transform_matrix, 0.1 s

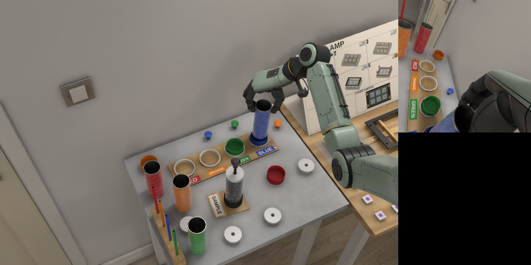R 720 112 189, -1 1 -100, 45 89 0, 45, tips 20 22 149, 31 86 150, 8 86 150, -14 52 68. Camera -217 495 1339, 60 -11 -79, -21 -98 -2
matrix: -0.891 0.454 -0.007 0.720 0.454 0.891 0.008 0.112 0.009 0.004 -1.000 0.189; gripper: 0.045; thumb: 0.020 0.022 0.149; index: 0.031 0.086 0.150; middle: 0.008 0.086 0.150; ring: -0.014 0.052 0.068

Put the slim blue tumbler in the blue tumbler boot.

matrix: -0.889 0.458 0.003 0.720 0.458 0.889 0.005 0.112 -0.001 0.006 -1.000 0.189; gripper: 0.031; thumb: 0.021 0.040 0.146; index: 0.030 0.078 0.149; middle: 0.007 0.077 0.148
